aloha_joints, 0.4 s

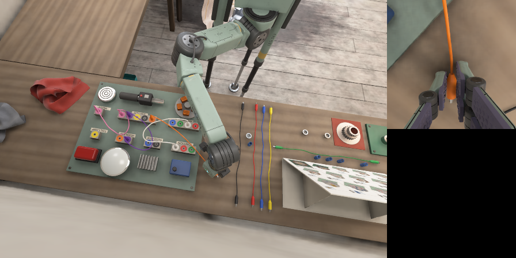R joints 51 106 -93 80 -72 87 165, 808 -100 24, 2 3 -100, -69 72 0, 11. Torso joints 565. Base. Camera 932 -192 772, -35 -1 -94, -12 99 4
[0.898, 1.857, -1.631, 1.403, -1.265, 1.525, 2.872, 0.09, 0.565, 0.000, 0.000, 0.000]

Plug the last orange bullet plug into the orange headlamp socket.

[1.020, 1.942, -1.506, 1.428, -1.261, 1.542, 2.585, 0.07, 0.565, 0.000, 0.000, 0.000]
